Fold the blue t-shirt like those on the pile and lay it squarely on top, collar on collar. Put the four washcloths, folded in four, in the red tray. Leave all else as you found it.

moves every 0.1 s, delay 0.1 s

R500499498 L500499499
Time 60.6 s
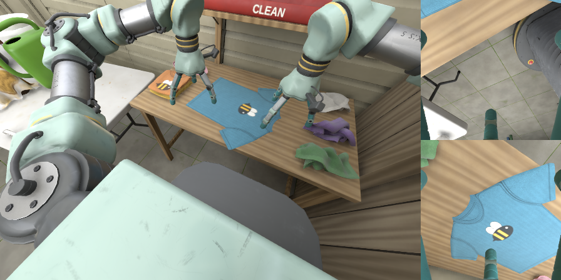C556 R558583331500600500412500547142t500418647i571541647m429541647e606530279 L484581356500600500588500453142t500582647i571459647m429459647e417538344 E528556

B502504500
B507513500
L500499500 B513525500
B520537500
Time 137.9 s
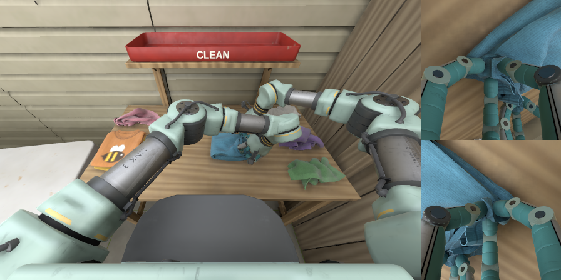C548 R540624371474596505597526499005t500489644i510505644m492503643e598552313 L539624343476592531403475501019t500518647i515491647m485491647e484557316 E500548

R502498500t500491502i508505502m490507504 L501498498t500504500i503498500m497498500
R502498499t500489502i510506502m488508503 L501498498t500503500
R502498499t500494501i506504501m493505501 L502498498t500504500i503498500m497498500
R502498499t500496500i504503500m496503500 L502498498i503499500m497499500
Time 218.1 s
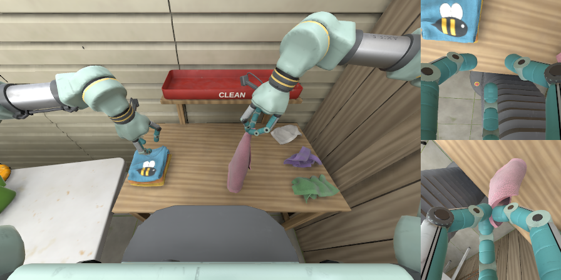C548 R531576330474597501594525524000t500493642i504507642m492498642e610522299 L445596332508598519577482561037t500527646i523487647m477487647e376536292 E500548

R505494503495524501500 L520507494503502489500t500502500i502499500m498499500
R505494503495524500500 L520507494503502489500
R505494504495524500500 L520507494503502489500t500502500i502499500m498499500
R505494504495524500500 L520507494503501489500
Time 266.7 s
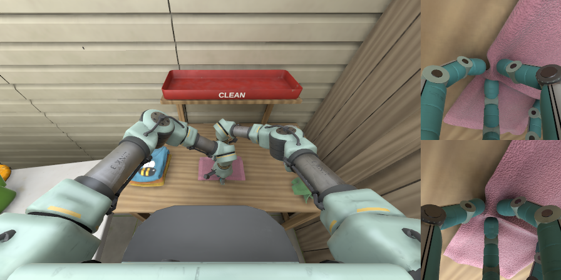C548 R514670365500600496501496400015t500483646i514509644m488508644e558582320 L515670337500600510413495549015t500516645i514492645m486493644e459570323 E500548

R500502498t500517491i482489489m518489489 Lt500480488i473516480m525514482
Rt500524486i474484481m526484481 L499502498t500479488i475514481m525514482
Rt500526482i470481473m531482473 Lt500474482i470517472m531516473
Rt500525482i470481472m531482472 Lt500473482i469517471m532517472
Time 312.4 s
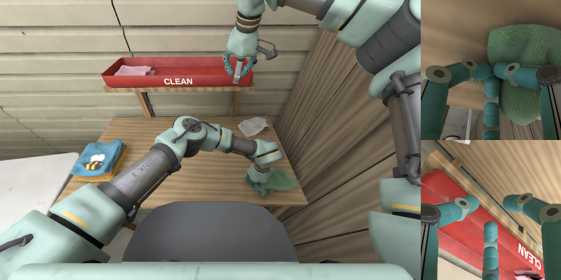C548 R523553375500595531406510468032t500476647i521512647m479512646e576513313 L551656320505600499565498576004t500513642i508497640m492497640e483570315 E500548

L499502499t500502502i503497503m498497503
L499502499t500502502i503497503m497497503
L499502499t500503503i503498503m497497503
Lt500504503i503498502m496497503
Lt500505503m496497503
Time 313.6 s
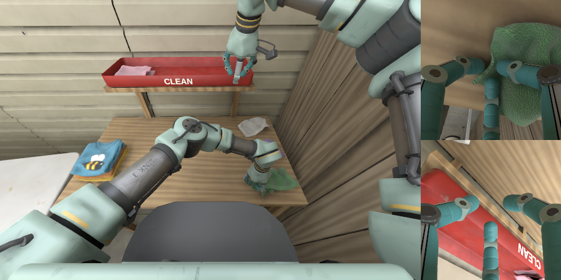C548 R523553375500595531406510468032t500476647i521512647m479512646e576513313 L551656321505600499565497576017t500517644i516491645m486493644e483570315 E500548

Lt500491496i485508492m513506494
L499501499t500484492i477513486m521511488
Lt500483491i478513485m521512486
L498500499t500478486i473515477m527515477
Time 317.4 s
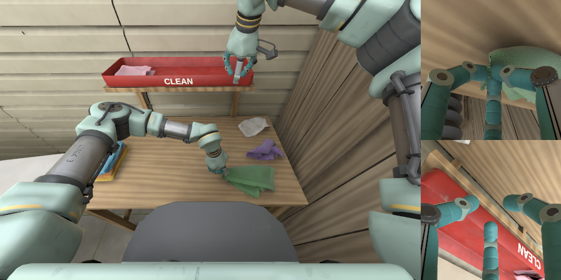C548 R523553375500595531406510468032t500476647i521512647m479512646e576513313 L510642330525597500540490591000t500508642i505494641m493501641e430563323 E500548

L456499511498493500500
L456499511498493500500
L459499510498494499500
L463498508498494499500
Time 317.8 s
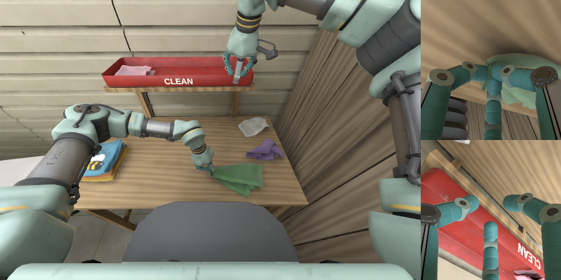C548 R523553375500595531406510468032t500476647i521512647m479512646e576513313 L496642334525597500532492594000t500508642i505494641m493501641e417562320 E500548

L471498506499495500500
L478499504499496500500
L487499502
hold
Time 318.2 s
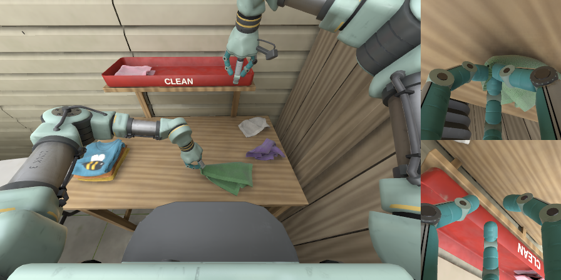C548 R523553375500595531406511468032t500476647i521512647m479512646e577513313 L486642337526597500527493596000t500508642i505494641m493501640e408562316 E500548

hold
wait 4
L501499500
hold
hold
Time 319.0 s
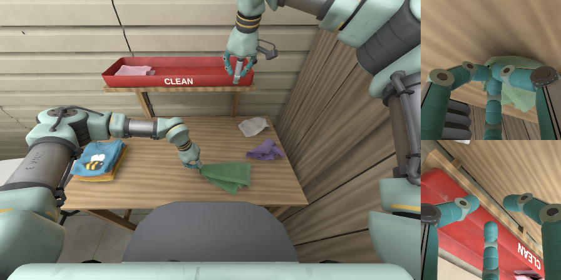C548 R523553375500595531406511468032t500476647i521512647m479512646e576513313 L484642337525597499526494596000t500508642i505494641m493501640e406562316 E500548

hold
hold
B500503500
B500512500
B500525500
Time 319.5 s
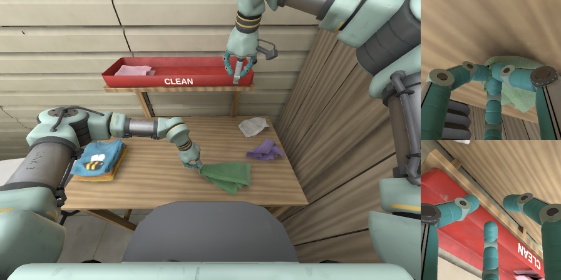C548 R523553375500595531406510468032t500476647i521512647m479512646e576513313 L484642337525597499526494596000t500508642i505494641m493501640e406562316 E500548

B499538500
B499548500
B499556500
B500561500
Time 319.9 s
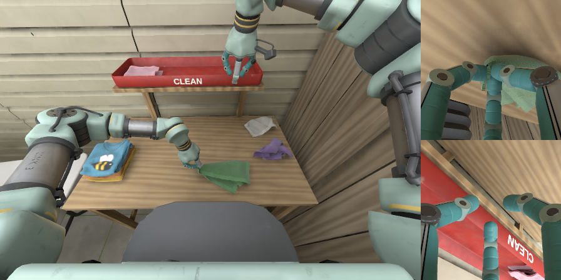C548 R521553375500595531406510468032t500476647i521512647m479512646e574513313 L483642337525597499526494596000t500508642i505494641m493501640e404562315 E500548

B499562500
B499559500
B499553500
B500545500
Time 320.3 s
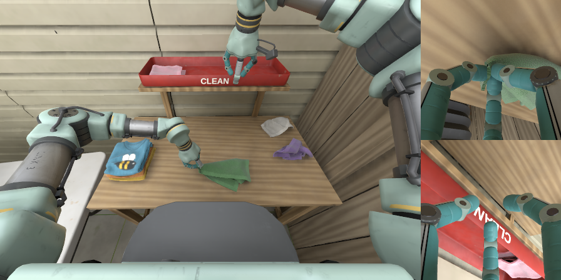C548 R523553375500595531406511468032t500476647i521512647m479512646e577513313 L485643337526597499526494596000t500508642i505494641m493501640e407562316 E500548

B500535500
B500523500
hold
hold
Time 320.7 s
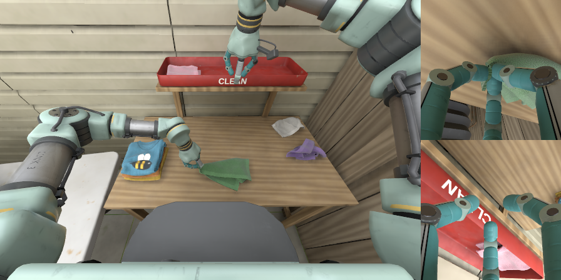C548 R524553375501595531406511469032t500476647i521512647m479512646e579513313 L486643337526597499526494596000t500508642i505494641m493501640e409562316 E500548

hold
B500501500
hold
hold
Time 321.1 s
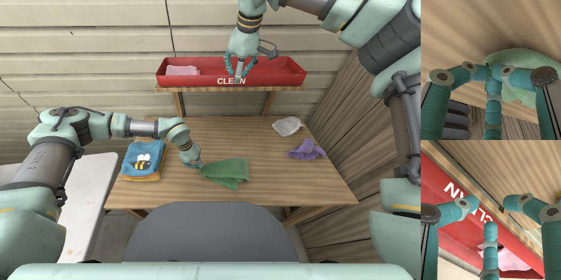C548 R523553375500595531406510469032t500476647i521512647m479512646e575513313 L484642337525597499526494596000t500508642i505494641m493501640e405562316 E500548

hold
hold
hold
hold
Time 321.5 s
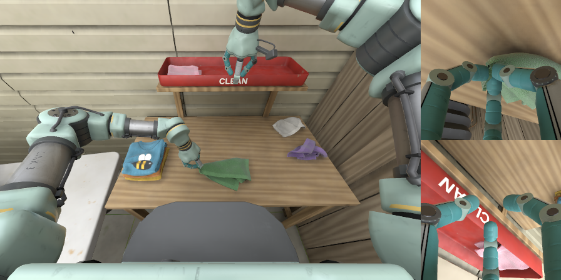C548 R523553375500595531406511468032t500476647i521512647m479512646e577513313 L485643337526597499526494596000t500508642i505494641m493501640e407562316 E500548

hold
hold
R501502494499497499500
R504505489498494499500
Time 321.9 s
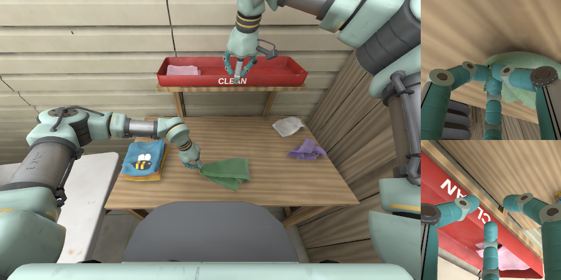C548 R523553375500595531406510468032t500476647i521512647m479512646e576513313 L484643337525597499526494596000t500508642i505494641m493501640e406562316 E500548

R509510481497490498500
R513514475496486497500
R515520469495482496500
R516524465494479495500
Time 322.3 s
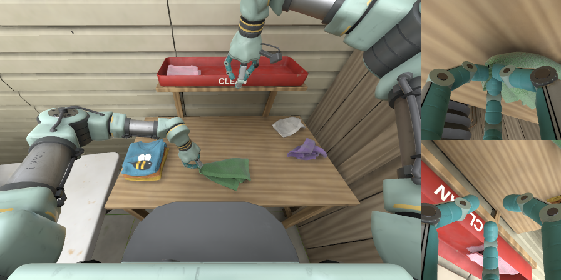C548 R525556370499596529409511460032t500476647i521512647m479512646e581514312 L485643337526597499526494596000t500508642i505494641m493501640e407562316 E500548

R517527464493477495500
R516527464493476495500
R516528466493476495500
R515529468493476495500
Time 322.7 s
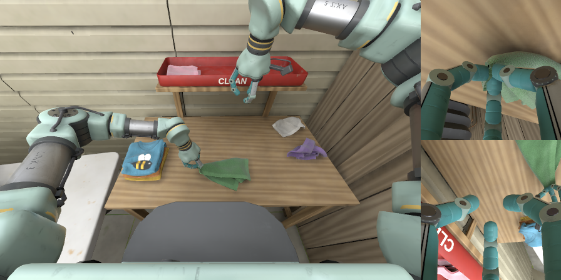C548 R530565359498598522422513438032t500476647i521512647m479512646e590518310 L484642337526597499526494596000t500508642i505494641m493501640e406562316 E500548

R514531470494476495500
R513532472495475496500
R513533474496475497500
R513533475497475498500
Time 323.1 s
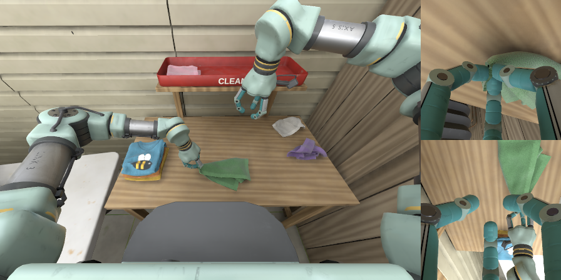C548 R535575350499599515443512419032t500476647i521512647m479512646e597522308 L484643337525597499526494596000t500508642i505494641m493501640e406562316 E500548

R513534476498475499500
R512535477499475499500
R512536478499474499500
R511537479499474499500
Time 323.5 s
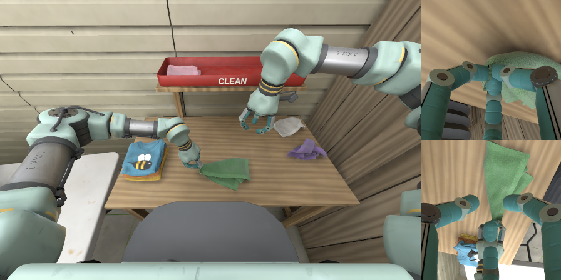C548 R539586342497599512468510406032t500476647i521512647m479512646e604528306 L484643337525597499526494596000t500508642i505494641m493501640e406562316 E500548

R510537480498475499500
R509538481498475499500
R508539483498475499500
R507539484499475500500t500499500m499501500
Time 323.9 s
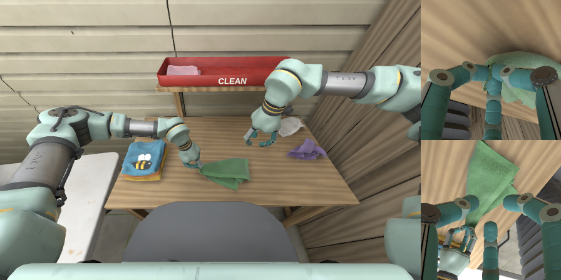C548 R542599336495599509496509400032t500476647i521512647m479512646e610535304 L484642338525597499526494596000t500508642i505494641m493501640e406562316 E500548

R506539485499474499500
R505539485500474499500t500498500i502501500m498502500
R504539486501475499500t500498500
R503540487501475499500t500497500i503502500m497502500
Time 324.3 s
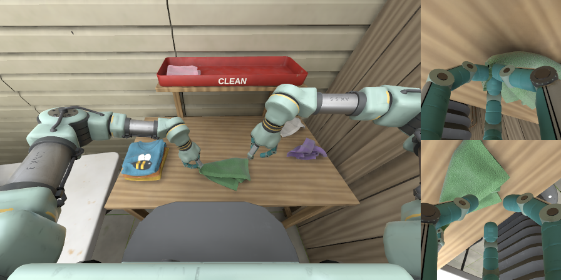C548 R544612331494600506525507403034t500475647i521513647m478513646e612542302 L484643338525597499526494596000t500508642i505494641m493501640e406562316 E500548

R503540488502475499500i502501500m498501500
R503540489502475498500t500497500i503501500m498501500
R502538490502477498500i502501500
R501534491501479498500t500498500m498501500
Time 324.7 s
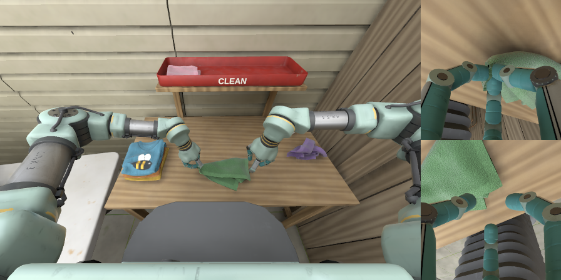C548 R545625328494600506551508414040t500472647i524514647m476514646e614549302 L484643338525597499526494596000t500508642i505494641m493501640e406562316 E500548

R500527493501483499500
R500520495501487500500
R500512497
hold
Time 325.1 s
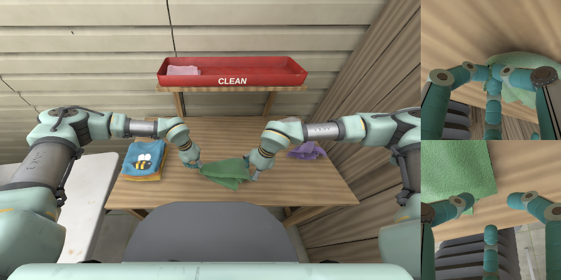C548 R546635325494600506567508427044t500470647i526515647m474515646e613554303 L484643338525597499526494596000t500508642i505494641m493501640e406562316 E500548

hold
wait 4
R501498500
hold
hold
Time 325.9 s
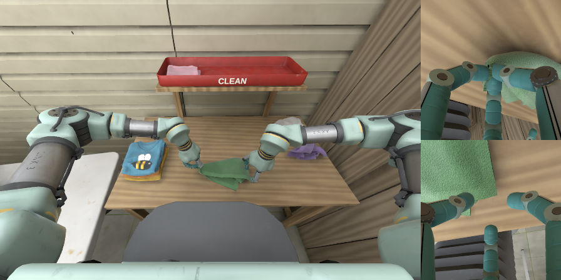C548 R546637325493600506570509429044t500470647i526515647m474515647e613555302 L484643338525597499526494596000t500508642i505494641m493501640e406562316 E500548

hold
hold
R501500499500501501500
R502501500499503503500
R504502500499506506500
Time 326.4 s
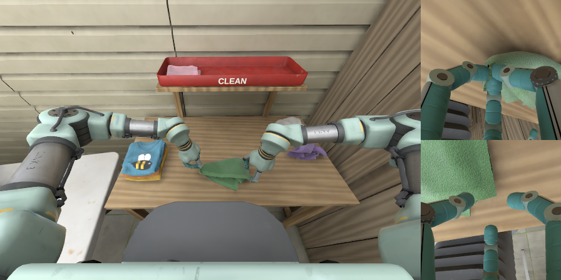C548 R546637325493600506569509428044t500470647i526515647m474515647e613555302 L484643338525597499526494596000t500508642i505494641m493501640e406562316 E500548

R506503501499508510500
R507505500498511513500e520511479
R507507501498512515500
R505509501498513515500
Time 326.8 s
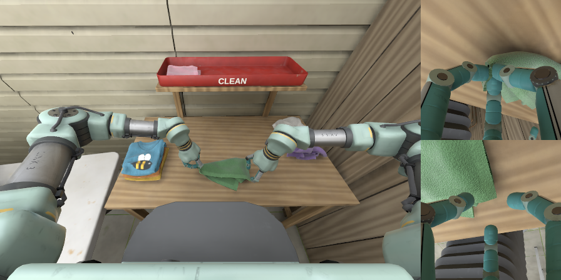C548 R548638326483598505561515422044t500470647i526515647m474515647e618557297 L484643338525597499526494596000t500508642i505494641m493501640e406562316 E500548

R504510502498513516500t500501500m501499500
R503511501498514516500
R503511502498514516500
R503512501498514516500
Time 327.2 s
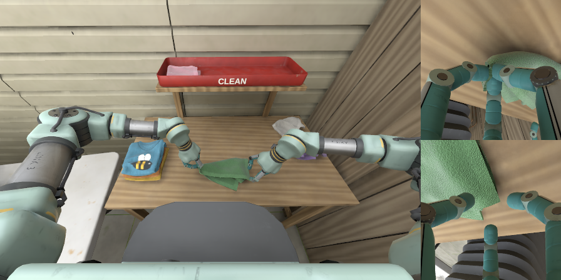C548 R549642327467594506545522414043t500471647i526515647m475515646e625563289 L484643338525597499526494596000t500508642i505494641m493501640e406562316 E500548

R502513501498514516500
R500515501498512514500
R497516502498511513500
R493516502498509511500
